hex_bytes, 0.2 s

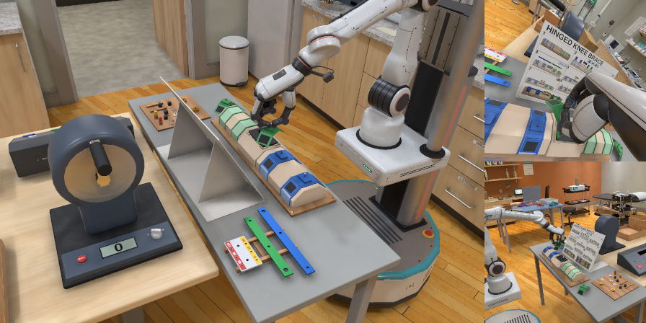R 98 662 1096, -4 100 -2, -98 -5 -17, 0, tips 25 55 154, 26 77 156, 9 64 89, -14 61 80, -31 60 72. Base. Camera 825, 1 59 81, 100 -2 0

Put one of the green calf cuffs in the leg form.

5C28678587E97F497AFFF800800800800800800800800800800800800800800800800800800
